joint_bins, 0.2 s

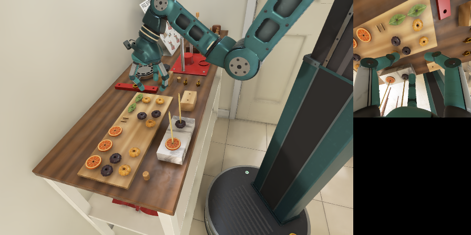R joints 51 17 105 32 -95 137, 384 -284 978, 0 1 -100, -100 -5 0, 63, tips 0 -40 152, 34 20 152, -35 20 152. Torso joints 783. Base. Camera 478 296 1356, -20 -70 -69, -94 34 -7

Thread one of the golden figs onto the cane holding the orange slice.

134 141 84 132 150 105 109 128 128 128 128 128 128 128 128 128 128 128 128 128
